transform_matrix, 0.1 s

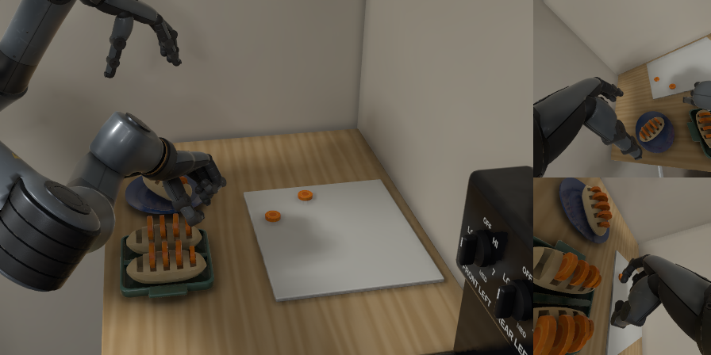R 513 -192 989, 34 -36 -87, 77 63 4, 21, tips 17 20 107, 26 72 109, 6 44 75, -13 40 67. L 506 6 1187, 0 0 -100, -100 0 0, 96, tips 17 13 122, 29 -106 123, 6 -107 125, -18 -107 121. Base. Camera 26 -1090 1637, 48 72 -50, 83 -56 0
right matrix: -0.538 0.773 0.337 0.513 0.688 0.633 -0.355 -0.192 -0.488 0.040 -0.872 0.989; gripper: 0.021; thumb: 0.017 0.020 0.107; index: 0.026 0.072 0.109; middle: 0.006 0.044 0.075; ring: -0.013 0.040 0.067
left matrix: 0.001 -1.000 -0.001 0.506 -1.000 -0.001 0.001 0.006 -0.001 0.001 -1.000 1.187; gripper: 0.096; thumb: 0.017 0.013 0.122; index: 0.029 -0.106 0.123; middle: 0.006 -0.107 0.125; ring: -0.018 -0.107 0.121
base: 0.000 0.000 0.000

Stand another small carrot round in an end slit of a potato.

right matrix: -0.524 0.820 0.229 0.537 0.774 0.571 -0.274 -0.189 -0.356 0.034 -0.934 0.985; middle: 0.006 0.043 0.074
left matrix: 0.001 -1.000 -0.001 0.505 -1.000 -0.001 0.001 0.006 -0.001 0.001 -1.000 1.187
